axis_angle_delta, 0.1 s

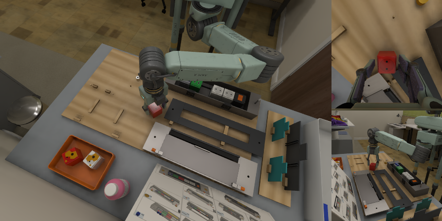R 654 -108 59, 0 0 -100, -74 67 0, 60. Base. Camera 920 -17 624, -42 -7 -90, -24 97 4

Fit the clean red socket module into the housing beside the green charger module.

position: 0.0 0.0 -0.4
base: 0.0 0.0 0.0
